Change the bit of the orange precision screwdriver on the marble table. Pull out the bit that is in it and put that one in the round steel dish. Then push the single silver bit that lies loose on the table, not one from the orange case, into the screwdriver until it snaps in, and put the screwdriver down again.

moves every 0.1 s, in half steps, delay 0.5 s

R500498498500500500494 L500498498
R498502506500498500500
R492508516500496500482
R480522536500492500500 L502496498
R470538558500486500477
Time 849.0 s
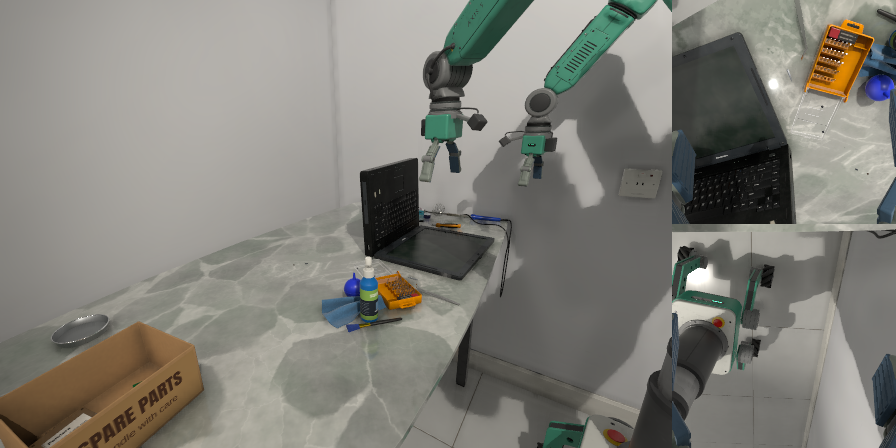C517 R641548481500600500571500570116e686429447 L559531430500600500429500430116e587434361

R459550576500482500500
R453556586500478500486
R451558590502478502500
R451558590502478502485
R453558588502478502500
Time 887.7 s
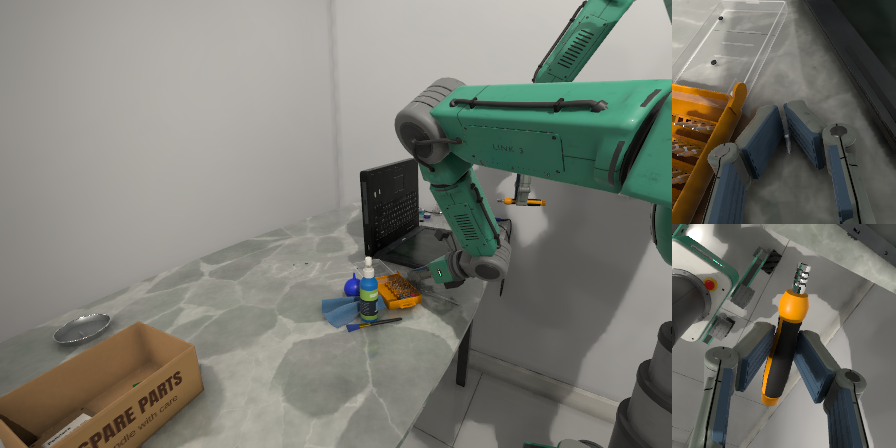C517 R614550444500600500535500594016e657426421 L549597442442548566575500566005e542500382

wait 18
R494500500498492500500 L500502498
R486502502496482502500 L500498498
R474508504494468502500 L500490498
R466512506492454504500 L502482496
R456514508490444506500 L504472496
R452516508488438506500 L506466494502502498500
R450518510488434506500 L510462492
R450518510488432506500 L516464490504504496500e492476490
R450516510488434506500 L524462488504506496500e488480488
R452516508490436506500 L530462484506506494500e488478488
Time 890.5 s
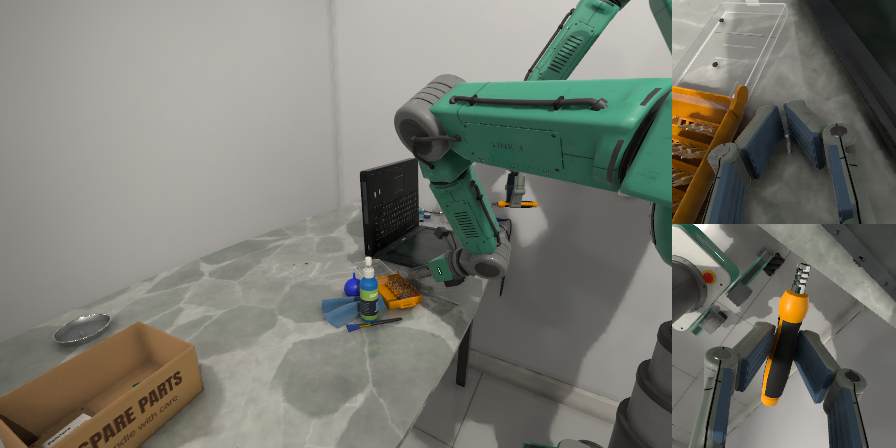C517 R609552445499600495514505599016e656429429 L549596442442549566575500566005e542498382

R450516508490436508500 L534460482508506492500e494474490
R450518508488436508500 L536460480508508492500e496474490
R450518510488434506500 L536460482506508492500
R450518510488434506500 L536460482506508492500
R450516510488432506500 L536460482508508492500
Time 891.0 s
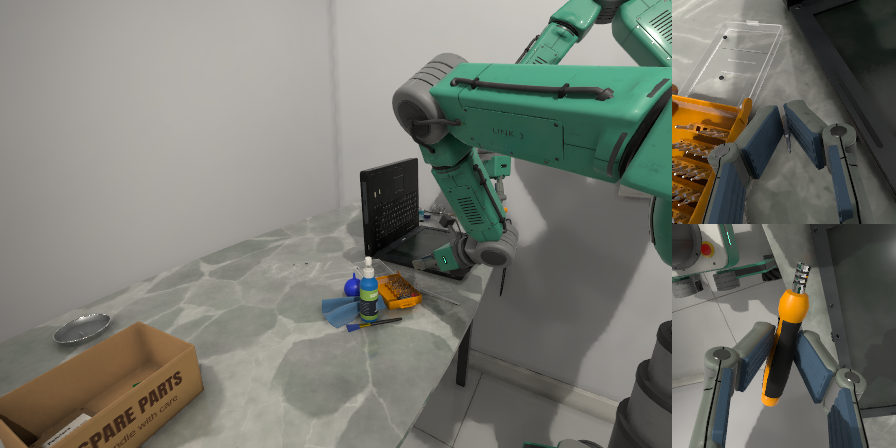C517 R596557448501599484457515589016e652440450 L552588440446549568577497564005e540491380

R450518508488434506500 L536460480508508492500
R452518508488436506500 L536460480508508494500
R452518508488436506500 L536460482506508492500e494484488
R452516510488434506500 L532464484506508494500
R452516510490436506500 L526466488506506494500
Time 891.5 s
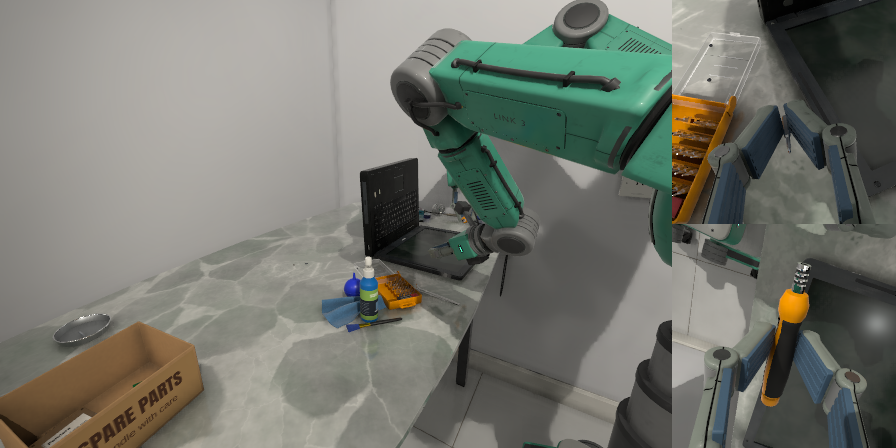C517 R583562451508597476415519549016e645456465 L561578436454548574580488558005e539484377

R458514504490442506500 L520470494504504496500
R468508498492452506500 L514472500504504496500
R484500488496468504500 L506480504
R496496482498482502500 L500484506
R504492482 L498488506
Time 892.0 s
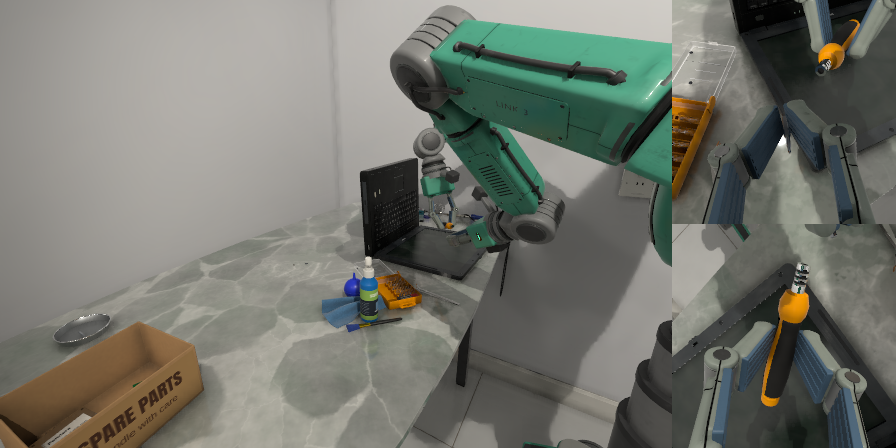C517 R571568454519594472402517491016e635474469 L570569432462547580583479551005e539478375

R506492488500498500500 L498492504
R504494492 L500496502
hold
hold
hold
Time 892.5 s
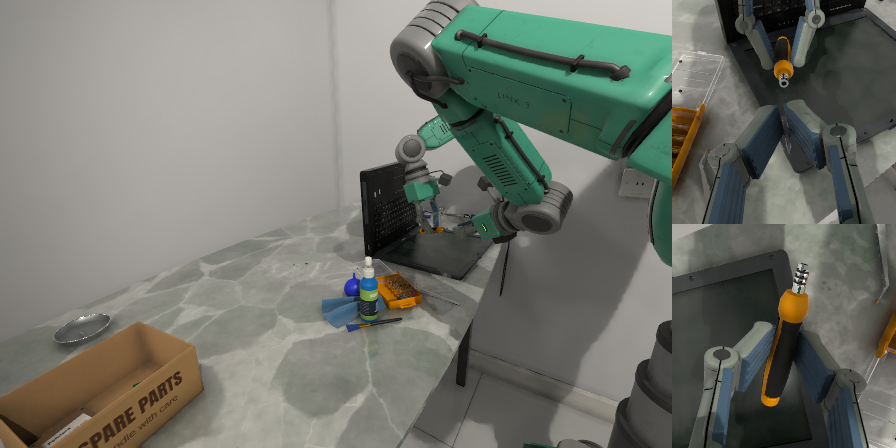C517 R564570453526593475411512455016e627483466 L573563432466545582584476548005e539475373

hold
hold
L502498498
hold
R500496496
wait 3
L500498502504498492500
L498498504508494486500
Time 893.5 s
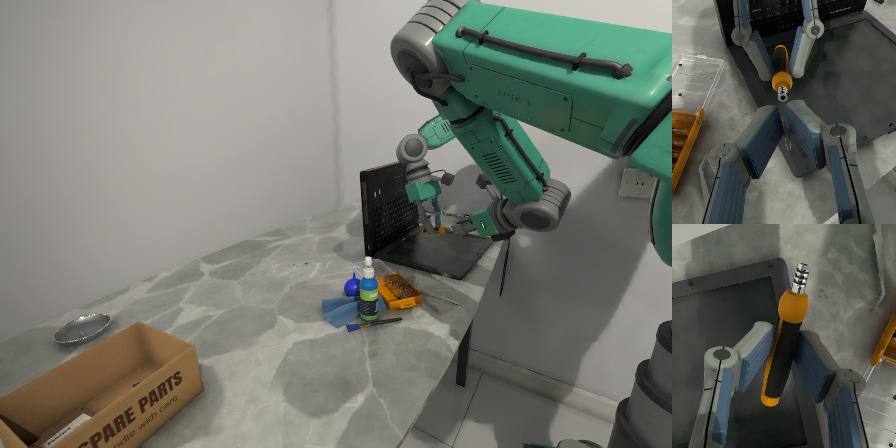C517 R564569452526593475412512454016e627482466 L573563433466545582584476548005e539474372

L494498506512492480500
L492496506514492476500e462532486
L492496506512492478500e464532486
L492498506510494484500
L496500508506496490500
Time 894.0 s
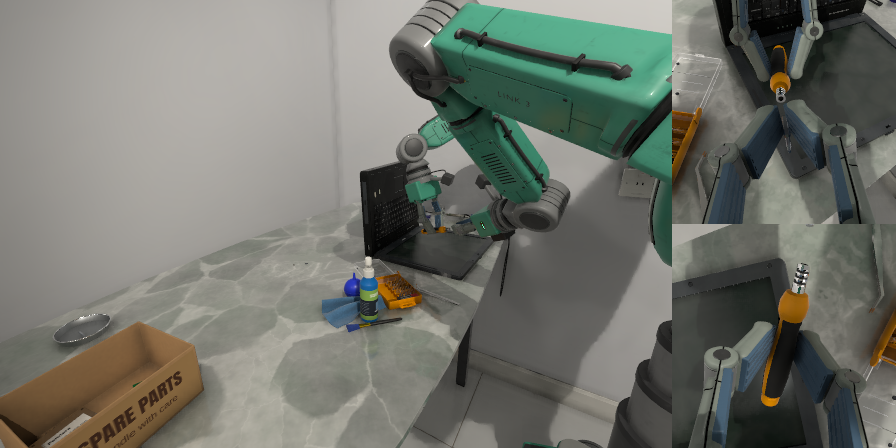C517 R564569452526593475412512454016e627482466 L573563434467545583583472549005e538475372

L498500508
L500500506
L500500504
L500500502
hold
